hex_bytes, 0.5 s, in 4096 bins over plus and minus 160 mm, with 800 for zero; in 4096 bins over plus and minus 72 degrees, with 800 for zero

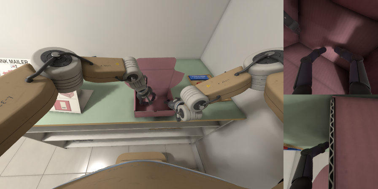R 183 500 357, -4 68 73, -100 0 -5, 3, tips 0 -10 142, 0 10 143. L 50 503 352, 31 94 17, -83 35 -43, 20, tips 0 17 144, 0 -20 147. Base. Head -2 51. Camera 525, 0 78 63, 100 0 0

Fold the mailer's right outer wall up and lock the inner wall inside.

8207F681E80B7EF7FCFEC80080080080080080080080080080080080095E800800800800800800800800800800800
